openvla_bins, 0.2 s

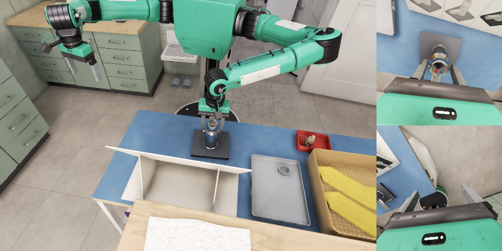R -393 -197 826, 1 69 73, -90 -31 31, 110. L 96 1 858, 2 69 72, -99 -9 11, 59. Camera 759, -1 -69 -72

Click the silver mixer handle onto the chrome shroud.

128 128 128 128 128 128 255 127 116 116 128 128 128 209
